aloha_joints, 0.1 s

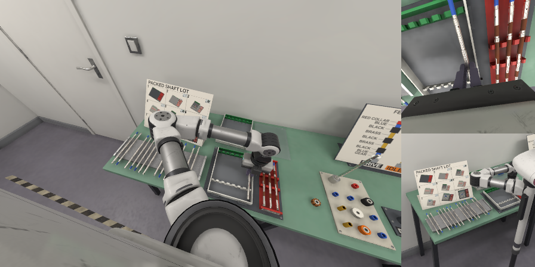R joints -45 88 99 132 98 85 -87, 571 -123 856, 0 0 -100, 0 -100 0, 9. Torso joints 657. Base. Head 16 49. Camera 245 22 1446, 64 18 -75, 28 -96 0
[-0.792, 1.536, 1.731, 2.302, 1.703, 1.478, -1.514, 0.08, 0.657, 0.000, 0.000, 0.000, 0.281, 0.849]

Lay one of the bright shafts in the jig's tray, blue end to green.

[-0.793, 1.520, 1.768, 2.293, 1.739, 1.461, -1.509, 0.00, 0.657, 0.000, 0.000, 0.000, 0.280, 0.848]
